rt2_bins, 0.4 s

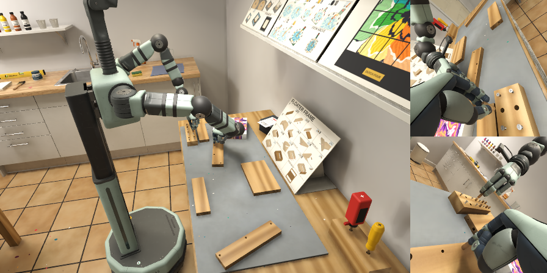R 486 -138 53, -16 30 -94, -23 92 33, 0, tips 18 37 68, 14 40 105, 5 37 63, -9 34 56. L 412 -8 101, -1 1 -100, -26 97 1, 1, tips 13 -32 104, 20 -48 106, 5 -45 105, -8 -34 54. Base. Camera 6 -1207 816, 31 79 -53, 91 -41 -7

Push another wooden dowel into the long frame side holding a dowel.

0 128 127 144 128 128 128 255 128 128 128 128 128 128 128 128 128 128 128 128 128 128 128 128 128 128 255 128 128 128 128 128 128 128 128 128 128 128 128 128 128 128
